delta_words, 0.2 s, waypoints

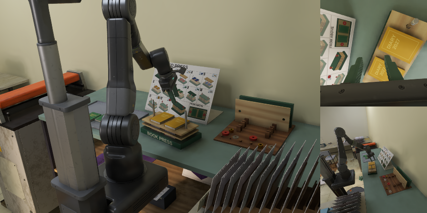R 35 566 1453, 26 95 17, -30 25 -92, 42. Base. Camera 760, -3 39 92, 100 7 0

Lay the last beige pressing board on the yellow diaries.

R right 15 up 6 away 3 tipaway 2 cw 9 tipleft 1 B500500500
